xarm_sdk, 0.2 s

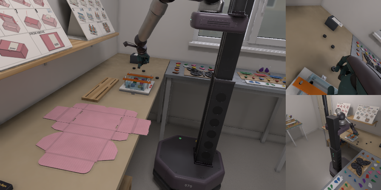R 441 -29 888, -1 -1 -100, -1 -100 1, 25, tips 17 19 106, 17 74 107, 6 44 74, -10 41 66, -21 39 60. Base. Camera 188 1274 1294, 15 -90 -42, -98 -20 7
arm.set_servo_cartesian([441.4, -28.9, 888.5, 179.6, 0.3, -0.6])
arm.set_gripper_position(221)
arm.move_thumb(16.7, 19.0, 106.2)
arm.move_index(17.0, 74.1, 107.0)
arm.move_middle(6.4, 43.7, 74.1)
arm.move_ring(-10.0, 40.6, 65.6)
arm.move_little(-21.1, 38.6, 59.8)
base.move(0.0, 0.0, 0.0)

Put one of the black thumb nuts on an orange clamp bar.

arm.set_servo_cartesian([445.4, -41.1, 894.9, 180.0, 0.3, -0.7])
arm.set_gripper_position(224)
arm.move_thumb(16.6, 19.0, 106.1)
arm.move_index(16.7, 74.7, 107.3)
arm.move_middle(6.4, 43.8, 74.2)
arm.move_ring(-10.0, 40.6, 65.0)
arm.move_little(-20.7, 38.6, 59.8)
base.move(0.0, 0.1, 0.0)
